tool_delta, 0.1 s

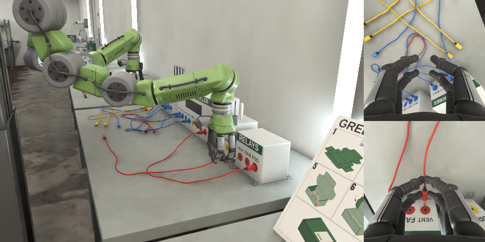R 122 400 924, 0 100 0, -36 0 93, 0, tips 18 -5 147, 18 5 147, -18 12 146, -18 -11 146. L -244 307 1611, 0 100 0, 36 0 93, 23, tips 18 19 147, 18 -19 147, -18 -19 147, -18 19 146. Base. Camera 454, 0 29 96, 100 0 0

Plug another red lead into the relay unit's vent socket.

R498502499500499500501t500522488i500469480m500473485r500528484 L500500500500500500499t500501500i500500499m500500500r500500500 B500500500
